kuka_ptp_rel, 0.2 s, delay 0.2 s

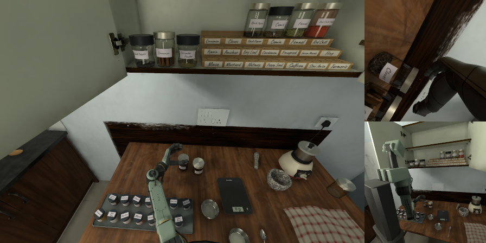R joints -47 13 78 -82 -56 -1, 646 267 158, 69 -71 -14, 72 70 1, 90, tips 20 2 149, 28 111 150, 5 110 150, -16 111 146. Torso joints 671. Base. Head 24 38. Camera 109 35 904, 72 32 -62, 40 -92 0

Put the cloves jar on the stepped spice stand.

PTP_REL {A1 -0.02, A2 0.18, A3 -0.38, A4 -0.10, A5 0.00, A6 0.19}
GRIP(89.6)
